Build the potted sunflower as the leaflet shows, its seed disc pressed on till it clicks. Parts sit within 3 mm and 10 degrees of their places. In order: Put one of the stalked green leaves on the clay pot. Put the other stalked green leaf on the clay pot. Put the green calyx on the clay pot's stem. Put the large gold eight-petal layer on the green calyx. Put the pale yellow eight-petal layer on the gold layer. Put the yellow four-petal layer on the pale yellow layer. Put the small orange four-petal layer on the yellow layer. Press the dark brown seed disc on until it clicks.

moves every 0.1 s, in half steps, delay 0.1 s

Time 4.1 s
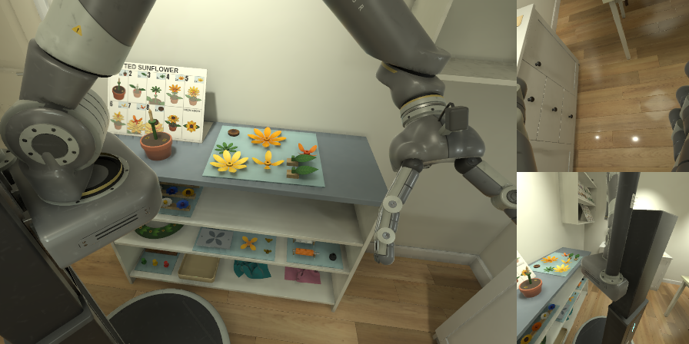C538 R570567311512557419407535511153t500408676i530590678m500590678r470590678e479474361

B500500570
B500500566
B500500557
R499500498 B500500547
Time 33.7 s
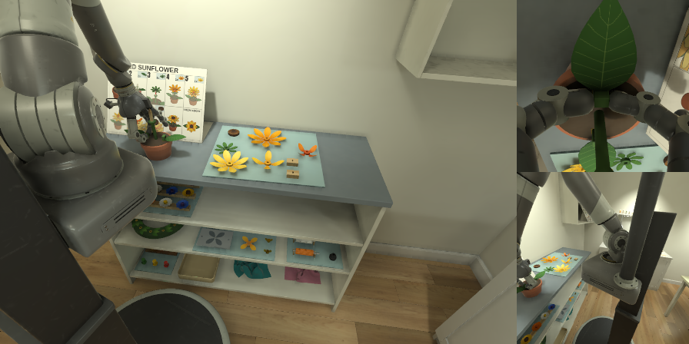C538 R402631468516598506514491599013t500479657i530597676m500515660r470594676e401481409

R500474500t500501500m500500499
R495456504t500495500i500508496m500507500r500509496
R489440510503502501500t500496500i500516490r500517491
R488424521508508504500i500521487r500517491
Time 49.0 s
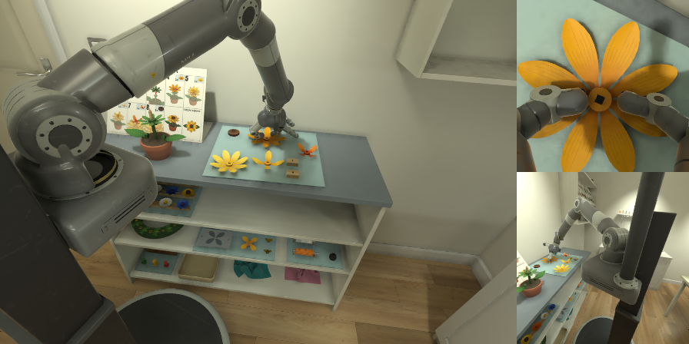C538 R518646501493590542596494527027t500474658i530625657m500524660r470624657e487517408

R500510500
R500506500
hold
Rt500505501m500495500
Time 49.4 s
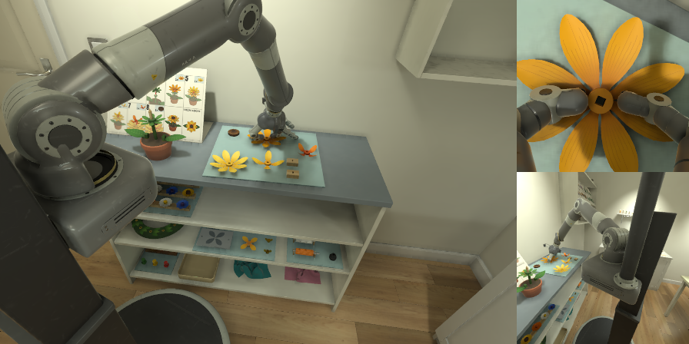C538 R518647501493590542596494527027t500474657i530625657m500524660r470624657e488518408

hold
Rm500495500
Rt500499500m500495500
Rm500499499
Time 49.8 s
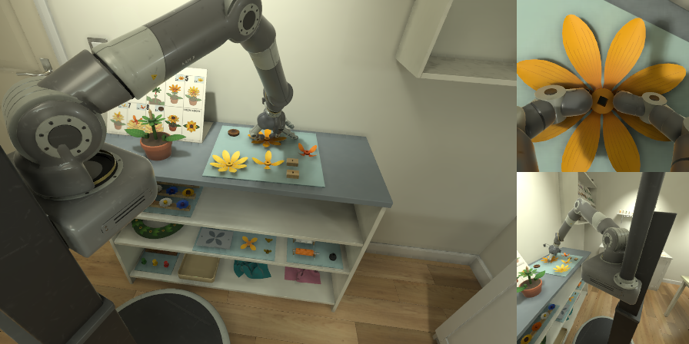C538 R517647501493590542596494527019t500478658i530625657m500520661r470624657e488518408

Rt500501499i500497503m500496498r500499501
Rt500502499i500493506r500496504
R500500500t500503499i500493506m500496498r500494505
R500496500t500503499i500493506r500493505
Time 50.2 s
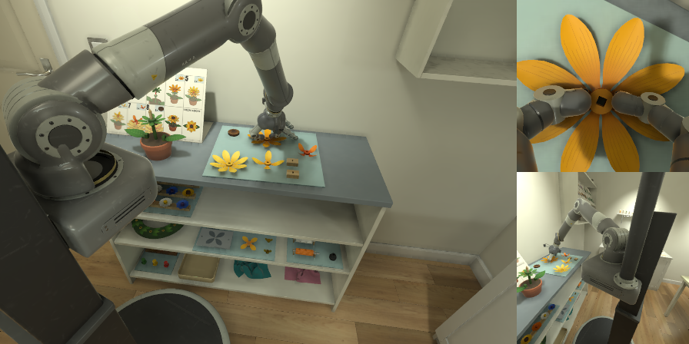C538 R518647501494590542596494527019t500477658i530619662m500519660r470621660e488518408

R500490500i500493505m500495498r500494505
R500484500t500504498i500494505m500494498r500492506
R500476500i500495504r500492506
R500468500t500503499i500494504m500496499r500492506
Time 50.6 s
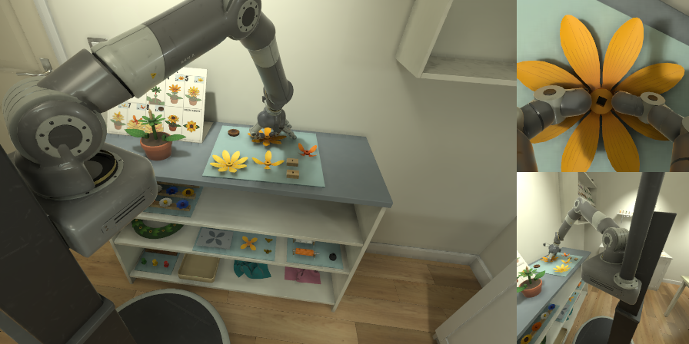C538 R518644501493590542596494527018t500477658i530613667m500518660r470614666e487515408

R500464500i500499500m500497499r500494504
R500464500i500502498r500497502
R500470500i500500499r500500499
R500478500t500502499i500497502m500496498r500500499
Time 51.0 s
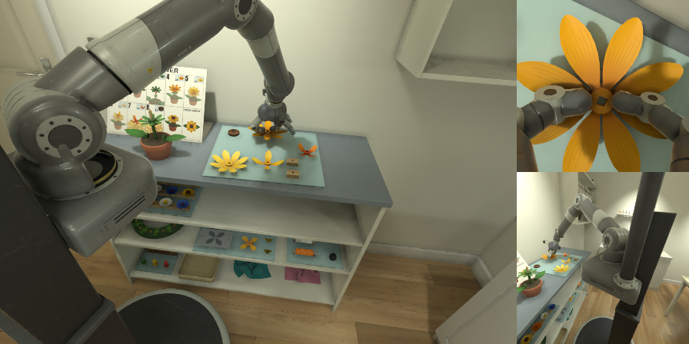C538 R518636501494590543596494527018t500477658i530610668m500519661r470608669e485510406

R500488500
Ri500497502r500499501
hold
hold
R496486499
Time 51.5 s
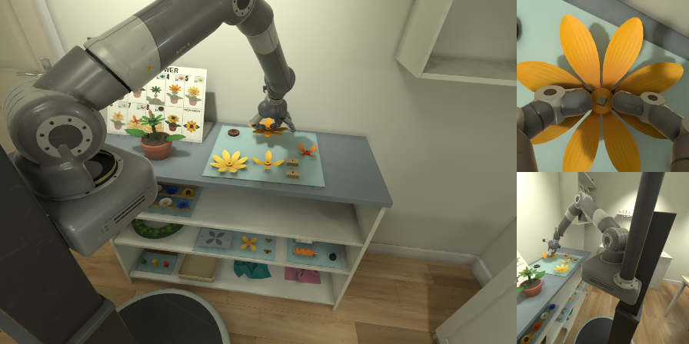C538 R518635501493590542596494527018t500477658i530607670m500519661r470608670e485509406

R489470497
R479452494501502496500
R469440489498502494500
R456426487498502494500
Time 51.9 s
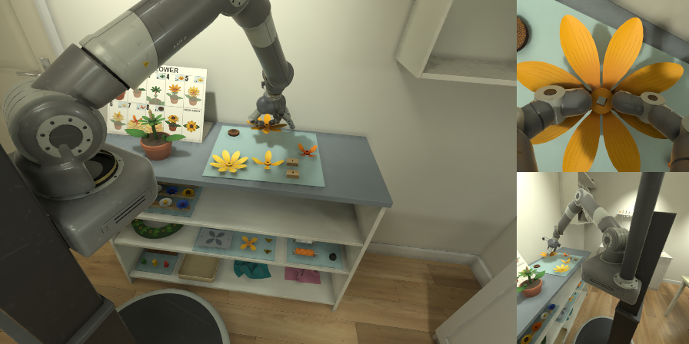C538 R515627500496590543596492526018t500477658i530607670m500519661r470607670e479500404

R442416483498504492500r500499500
R428414479498504492500t500503499i500498501m500495498r500498501
R419418476498502492500i500496502m500494497r500496502
R411426472498502494500t500504498i500494503r500493504
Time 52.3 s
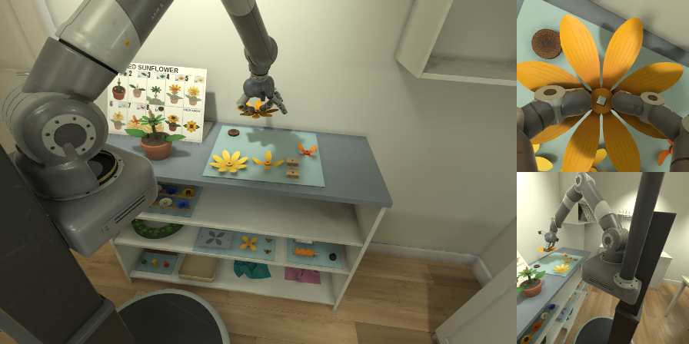C538 R501609496502591542596487524018t500477658i530606671m500519661r470606671e462481398

R407434472497502497500i500493504m500493496r500492504
R402440471497502497500t500505498i500493504m500492496r500493503
R398446470i500494503r500495502
R395454467497502499500
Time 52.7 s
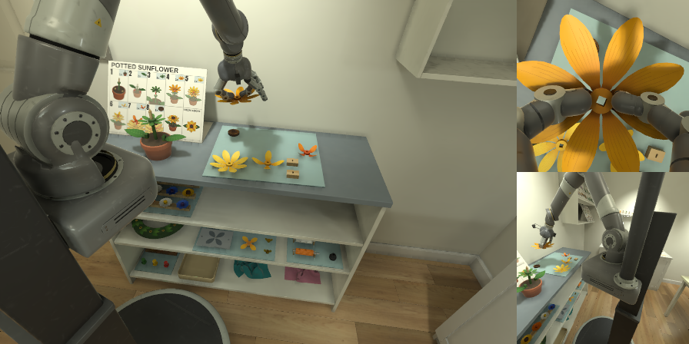C538 R480595489506591542596484522018t500477658i530598675m500518660r470598674e444468389

R392462466t500505497r500497502
R390470466499502503500
R388478467
R388488465499500503500
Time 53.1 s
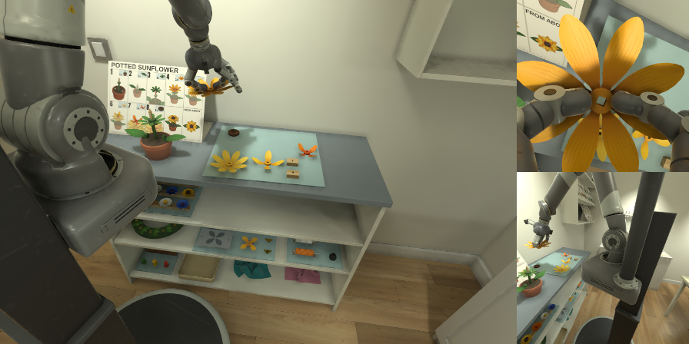C538 R453586481506591542597484520018t500477658i530595676m500518660r470598675e429461378

R386496466497500505500
R388508467498500507500i500499500m500494497
R393518468498500507500m500493496
R404526470501500508500
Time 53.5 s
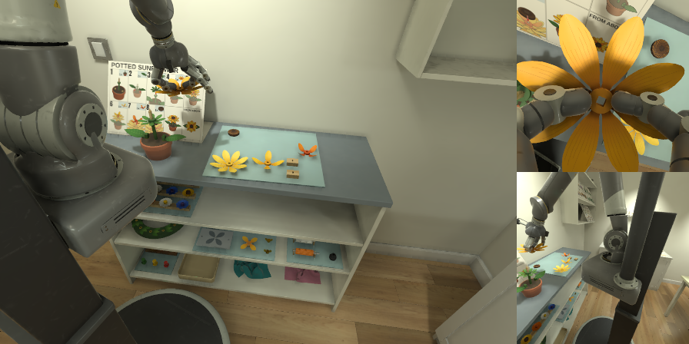C538 R431587474503591541597488520018t500477658i530595676m500518660r470598675e422459371

R416532475501500508500
R434536479500500506500
R448536483499500504500t500504498m500495497
R465528488i500501500r500498501
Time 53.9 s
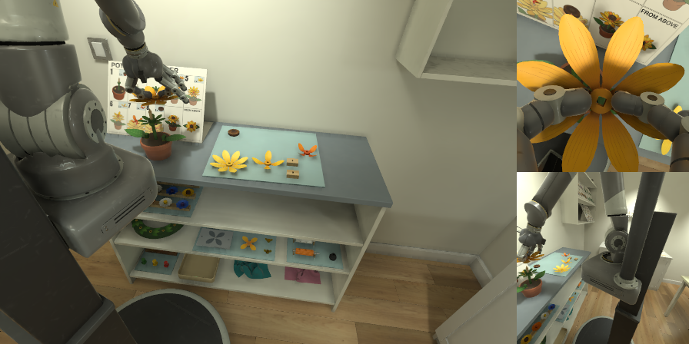C538 R414594469499591542598492519018t500477658i530594676m500518660r470598675e418459373

R479520492
R490512495501498502500i500502500
hold
hold
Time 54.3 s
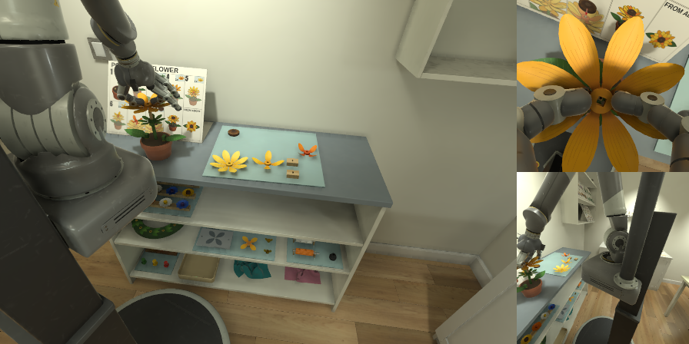C538 R410598467498591542598493520018t500477658i530596676m500518660r470598675e417460375

hold
R501498504494500500500
R502500506490500501500
R501504504
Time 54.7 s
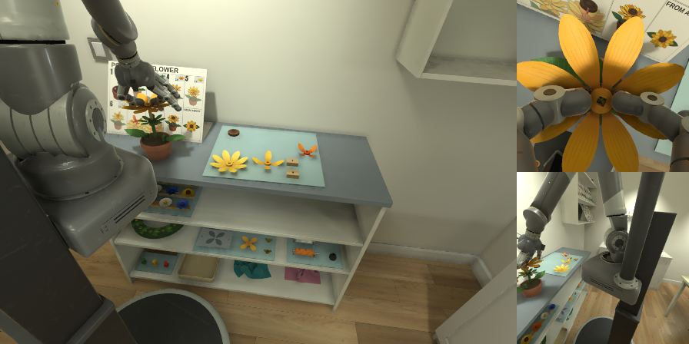C538 R410598468498592539598494520018t500477658i530597676m500518660r470598675e418460376

R500508500
R499510498
R500510500
R500510500
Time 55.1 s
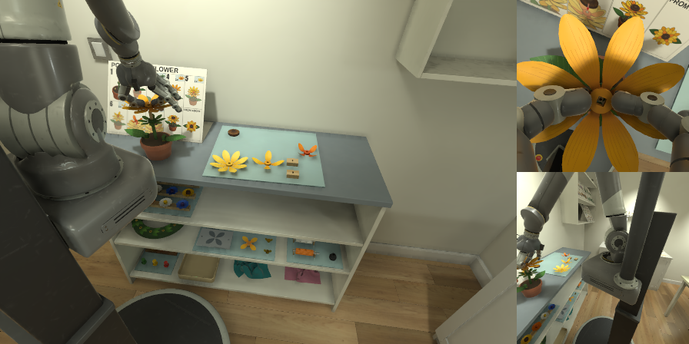C538 R410600468498593537598494520018t500477658i530597676m500518660r470598675e418461378

R500512500
R499516498
R500520500
R500522500
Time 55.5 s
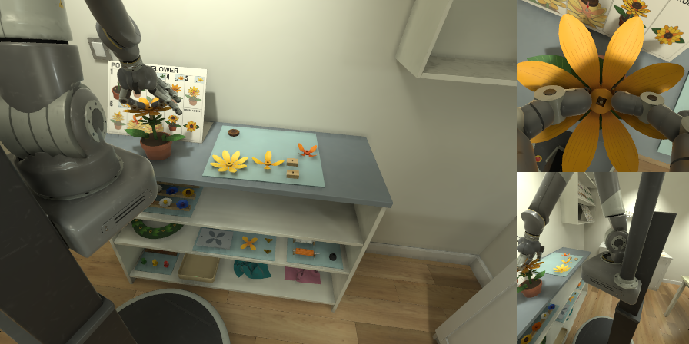C538 R410603468498593537598494520018t500477658i530597676m500518660r470598675e417462381

R500524500
R500524500
R500522500
R500516500
